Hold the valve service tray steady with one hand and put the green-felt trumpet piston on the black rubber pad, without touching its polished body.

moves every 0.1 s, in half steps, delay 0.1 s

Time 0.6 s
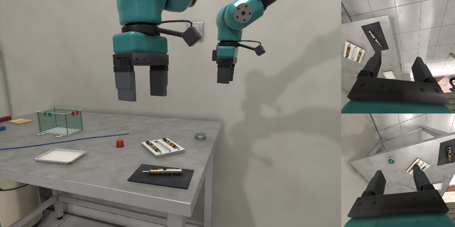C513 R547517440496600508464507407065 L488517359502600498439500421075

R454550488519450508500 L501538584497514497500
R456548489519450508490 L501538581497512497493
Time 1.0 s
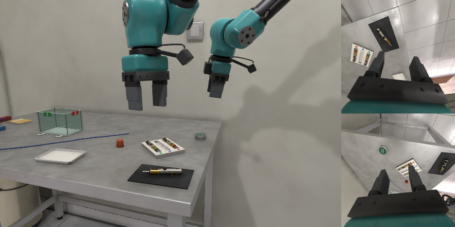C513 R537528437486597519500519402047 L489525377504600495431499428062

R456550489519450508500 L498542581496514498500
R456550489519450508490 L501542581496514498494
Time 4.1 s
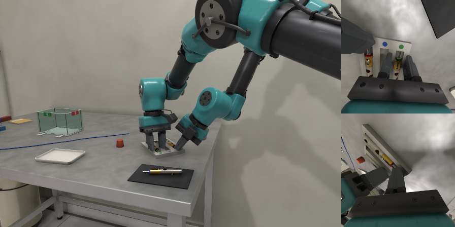C513 R508572429445582517578558475000 L489570428508599485412500453025

hold
hold
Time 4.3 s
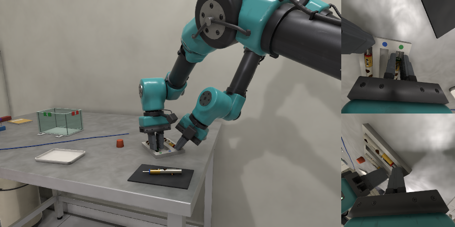C513 R508572429445582517578558475000 L489570428508599485412500453014

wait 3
L500498500
L500488500
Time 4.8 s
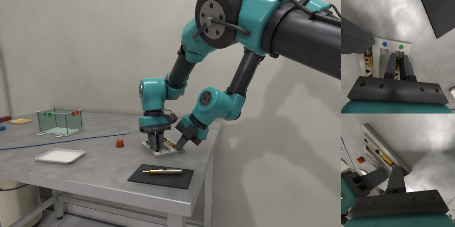C513 R508572429445582517578558475000 L490570428508599485412500453014

L500470500
L500456497500498500500
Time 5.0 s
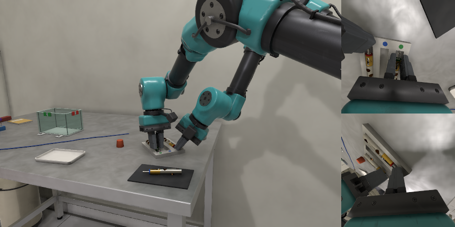C513 R508572429445582517578558475000 L490567428508598485412500453014

L505448478500488500500
L511448453500476500500
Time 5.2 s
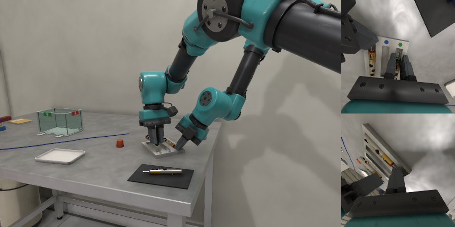C513 R508572429445582517578558475000 L490563428508598485412500452014

L517458425500466500500
L521474408500460500500
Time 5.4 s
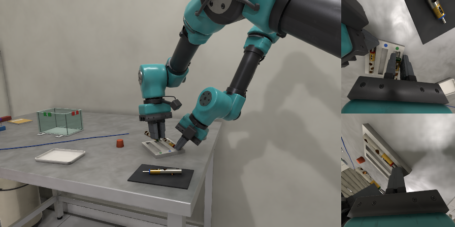C513 R508572429445582517578558475000 L491557421510599486418500443014

L522488400500456500500
L524496399499454498500
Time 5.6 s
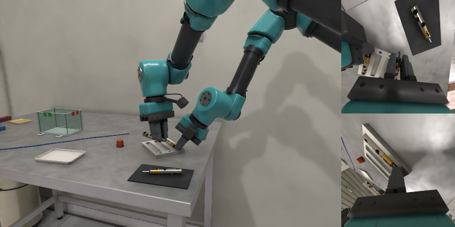C513 R508572429445582517578558475000 L494555411512599488428500430014

L524506396499454498500
L524514399500456500500
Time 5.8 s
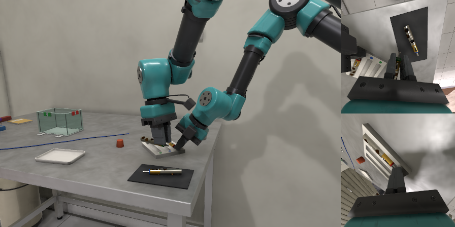C513 R508572429445582517578558475000 L497556397514598490445500416014

L521524408500458500500
L518528427500464500500
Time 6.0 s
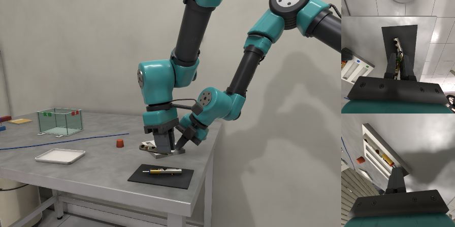C513 R508572429445582517578558475000 L499558386516599493459500409014

L511532450499472498500
L507530474499482498500
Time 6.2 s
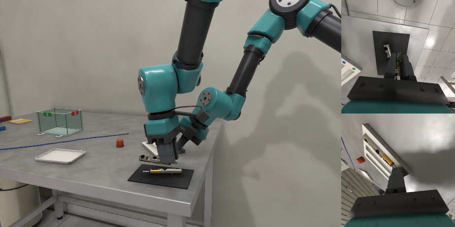C513 R508572429445582517578558475000 L501561381516599495468500405014

L503520488500490500500
hold
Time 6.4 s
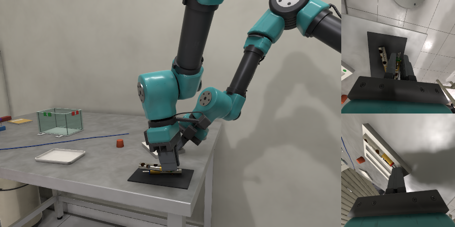C513 R508572429445582517578558475000 L501564379517598495474500404014

L500500500
hold
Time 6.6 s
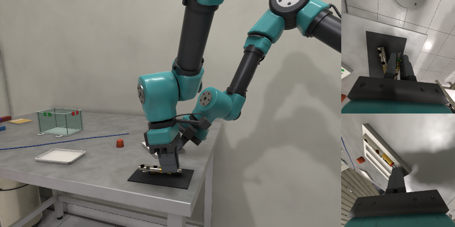C513 R508572429445582517578558475000 L501564379517598496474500403014

hold
L498520501
L496538501500498500500
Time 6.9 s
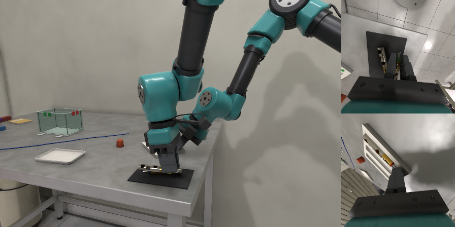C513 R508572429445582517578558475000 L501565379517599496474500403014

L496532501
L497514500
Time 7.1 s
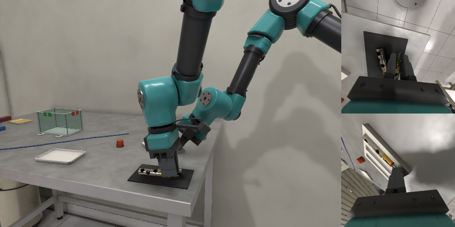C513 R508572429445582517578558475000 L501569379517598496475500403014

hold
L500502500
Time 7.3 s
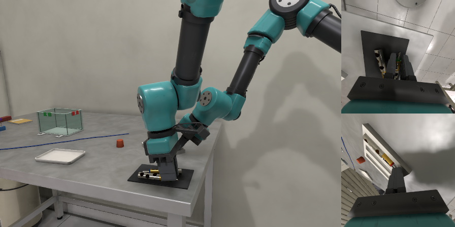C513 R508572429445582517578558475000 L500571379517598496475500403014

hold
hold
L500502500500500500510
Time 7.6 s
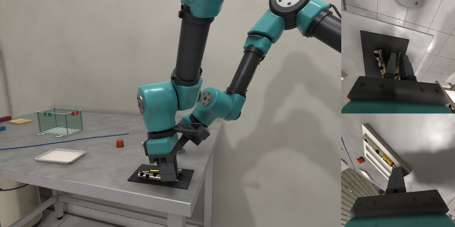C513 R508572429445582517578558475000 L500571379517599496475500403014

L500502500500500500509
hold
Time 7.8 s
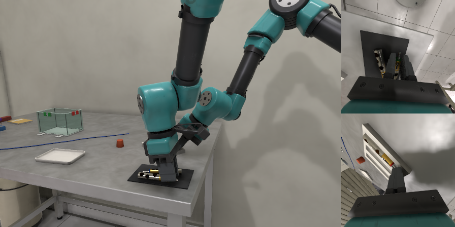C513 R508572429445582517578558475000 L500571379516599496475500403020

hold
R503494500 L500486500
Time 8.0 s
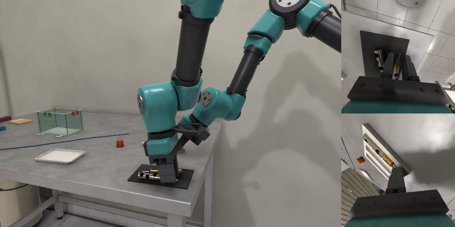C513 R508572429445582517578558475000 L500571379517599496475500403023

R504472499 L498464501
R512440496501500502515 L498436501500500500508
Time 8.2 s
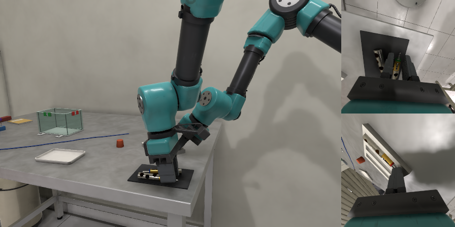C513 R508571429445582517578557475000 L500569379517599496475500403023

R522414492 L496412501
R528408490502500499530 L496404501499500498519
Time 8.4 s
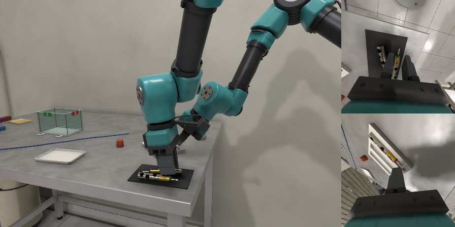C513 R510563429445581518578558475003 L500561379517599496475500403029

R527416492 L494414502
R519440492 L496438501
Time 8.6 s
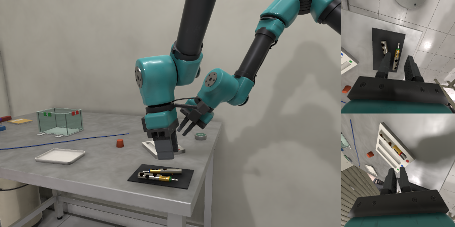C513 R512555428445582518578558475016 L500553379517598496475500403039

R510476497 L498474501
hold
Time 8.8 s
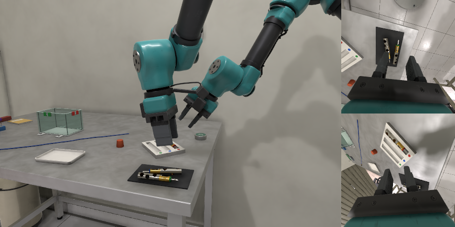C513 R514548427445582518578558476030 L499545379517598496475500403043

hold
hold
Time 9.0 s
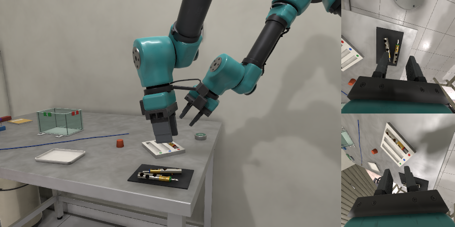C513 R515547427445582518578558476030 L499544379517598495475500403043

hold
L500500500
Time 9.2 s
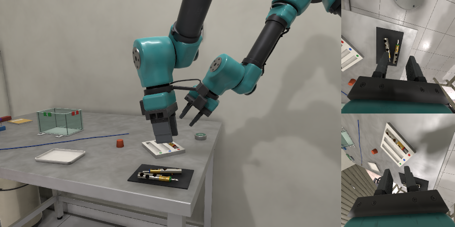C513 R515547427445582518578558476030 L499544379517598495475500403043

hold
hold
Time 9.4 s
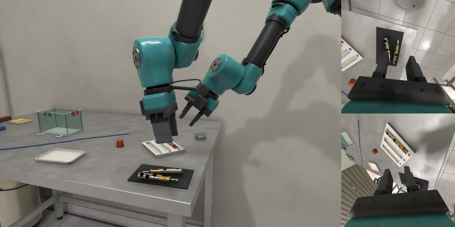C513 R515547427445582518578558476030 L499544379517598495475500403043

hold
hold
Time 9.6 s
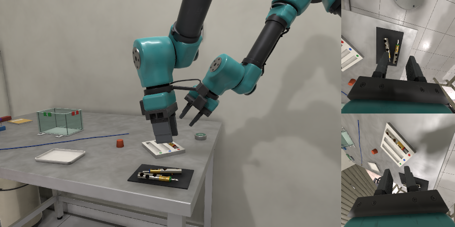C513 R515547427445582518578558476030 L499544379517598495475500403043

done
